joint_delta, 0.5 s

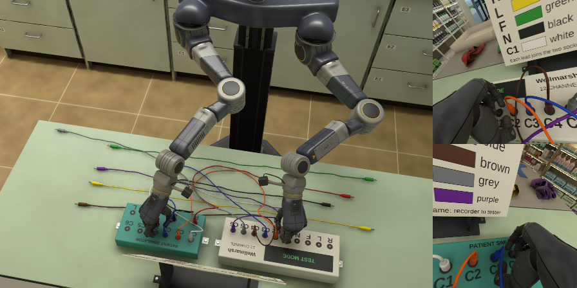R joints -33 82 97 57 -80 -42 12, 710 -184 61, 13 21 -97, 82 -58 -2, 11, tips 18 29 107, 18 66 108, 6 44 74, -10 41 64, -21 39 60. L joints 37 76 -90 77 43 -60 77, 659 188 74, 13 -20 -97, -92 -40 -4, 8, tips 18 -30 105, 18 -63 107, 7 -44 66, -10 -42 58, -21 -41 52. Torso joints 580. Base. Camera 1362 103 1427, -60 -10 -80, -18 98 1

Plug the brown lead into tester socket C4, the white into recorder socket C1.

R518546479600517469270499t500500500i500499500m500500501r500499501l500500500 L550584481607533400454502t499501501i500499500m499500507r500502507l500501506 B500500500
